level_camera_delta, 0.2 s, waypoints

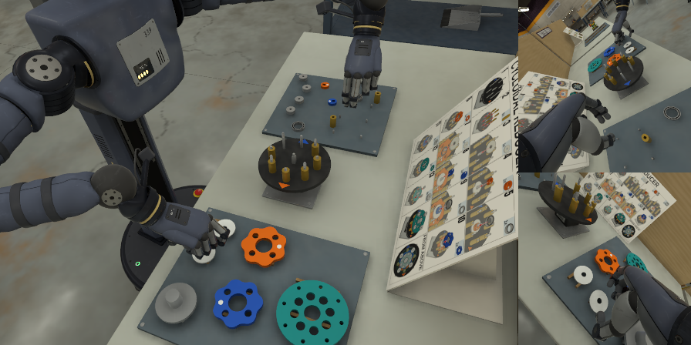R -180 674 441, 0 100 0, 99 0 -10, 32, tips 15 15 108, 16 79 109, 6 43 75, -10 40 66, -22 39 60. L 160 589 769, -1 100 -3, 27 4 96, 26, tips 15 -27 124, 23 -67 125, 7 -67 125, -10 -40 66, -22 -39 59. Base. Camera 707, -7 73 68, 100 9 0

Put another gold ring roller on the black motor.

R500499500500500500499t500500500i500500500m500500500r500500500l500500500 L527512536501482500500t500498500i500500500m500500500r500499499l501500499 B500500500
